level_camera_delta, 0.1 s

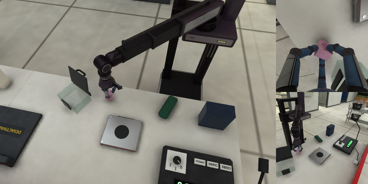R -170 892 611, 0 100 0, -87 0 -48, 32, tips 0 -22 146, 21 12 146, -22 13 146. Camera 952, 0 82 57, 100 0 0

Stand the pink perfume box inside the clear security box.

R500477500500500500485t500509497i488494495m512494495
